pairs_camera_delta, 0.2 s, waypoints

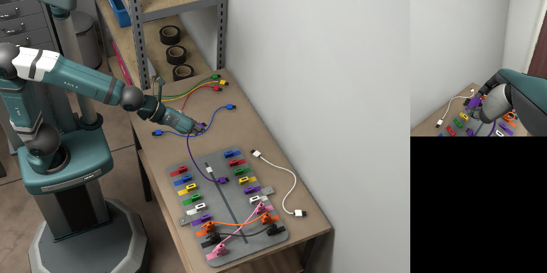R -23 -34 1469, 52 12 84, 66 56 -50, 11, tips 15 29 124, 15 64 125, 7 46 63. Base. Camera 1434, 0 -65 -76

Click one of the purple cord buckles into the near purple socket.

position x=-38 y=+33 z=+8 rotation rx=-6.0 ry=-6.2 rz=+2.0 grip=-11 thumb thumb_x=+4 thumb_y=+30 thumb_z=-12 index index_x=+6 index_y=-29 index_z=-13 middle middle_x=+0 middle_y=+0 middle_z=+0 | base forward=+0 left=+0 turn_left=+0.0
